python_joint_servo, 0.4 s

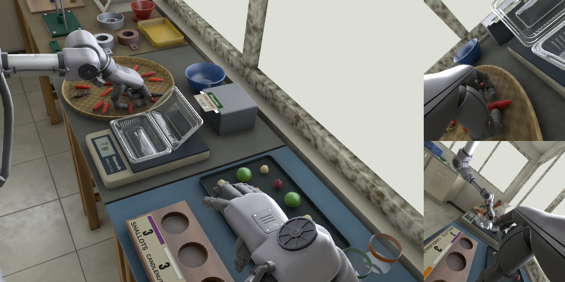R joints -5 25 117 91 -87 -67, 351 -156 887, 0 50 -86, 0 86 50, 96, tips 15 -12 123, 26 105 124, 5 106 125, -16 106 122, -40 102 103. L joints -20 29 104 22 -45 7, 384 413 741, 1 1 -100, -100 3 -1, 10, tips 16 -28 108, 22 -64 109, 5 -43 75, -11 -40 67, -27 -38 59. Torso joints 468. Base. Camera 108 -492 1432, 39 65 -65, 88 -47 6
right.servo_j([-0.079, 0.441, 2.038, 1.597, -1.524, -1.176])
right.gripper.move(0.096)
right.move_thumb(0.015, -0.012, 0.123)
right.move_index(0.026, 0.105, 0.124)
right.move_middle(0.005, 0.106, 0.125)
right.move_ring(-0.016, 0.106, 0.122)
right.move_little(-0.040, 0.102, 0.103)
left.servo_j([-0.341, 0.502, 1.812, 0.392, -0.793, 0.126])
left.gripper.move(0.010)
left.move_thumb(0.016, -0.028, 0.108)
left.move_index(0.022, -0.064, 0.109)
left.move_middle(0.005, -0.043, 0.075)
left.move_ring(-0.011, -0.040, 0.067)
left.move_little(-0.027, -0.038, 0.059)
torso.move(0.468)
base.move(0.000, 0.000, 0.000)

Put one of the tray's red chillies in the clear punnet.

right.servo_j([-0.079, 0.442, 2.040, 1.598, -1.524, -1.175])
left.servo_j([-0.345, 0.507, 1.814, 0.392, -0.794, 0.131])
left.gripper.move(0.005)
left.move_thumb(0.016, -0.033, 0.109)
left.move_index(0.022, -0.060, 0.110)
left.move_middle(0.005, -0.043, 0.074)
